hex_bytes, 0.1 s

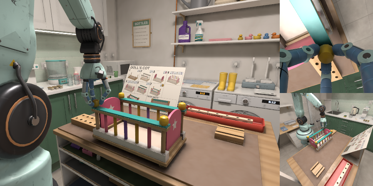R -174 182 598, 0 100 0, -100 0 -2, 21, tips 0 -20 145, 16 9 146, -15 8 146. Base. Camera 354, 0 24 97, 100 1 0

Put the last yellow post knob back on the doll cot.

8078028048017FBA8EF4A800800800800800800800800800800800800
